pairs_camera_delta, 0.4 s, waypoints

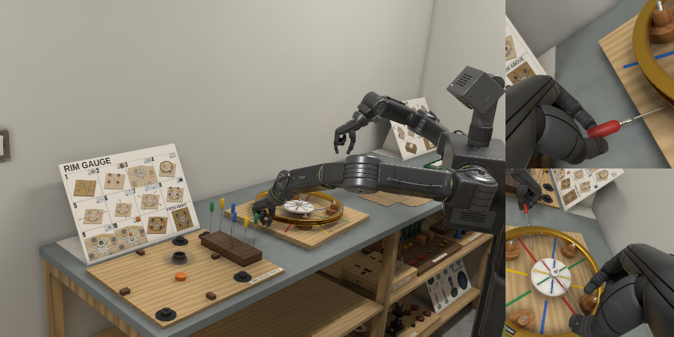R 323 -63 1984, -8 98 20, -100 -7 -7, 15, tips 12 20 104, 12 59 106, 5 36 62, -8 34 55, -18 33 50. L 39 178 1803, 0 91 41, 84 22 -49, 0, tips 13 -27 105, 14 -43 104, 6 -37 54, -8 -33 50, -17 -32 45. Base. Camera 787, 7 -95 -31

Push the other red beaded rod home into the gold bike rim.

R: position x=+1 y=+0 z=+1 rotation rx=+0.0 ry=-0.1 rz=-0.1 grip=-1 thumb thumb_x=+0 thumb_y=-1 thumb_z=+0 index index_x=+0 index_y=-1 index_z=-1 middle middle_x=+0 middle_y=+0 middle_z=+0 ring ring_x=+0 ring_y=+1 ring_z=+0 little little_x=+1 little_y=+0 little_z=+0 | L: position x=+27 y=-6 z=-75 rotation rx=-7.1 ry=-8.8 rz=+1.0 thumb thumb_x=+1 thumb_y=-8 thumb_z=-2 index index_x=+1 index_y=+9 index_z=-4 middle middle_x=+0 middle_y=+0 middle_z=+0 ring ring_x=+0 ring_y=+0 ring_z=+0 little little_x=+0 little_y=+0 little_z=+0 | base forward=+0 left=+0 turn_left=+0.0
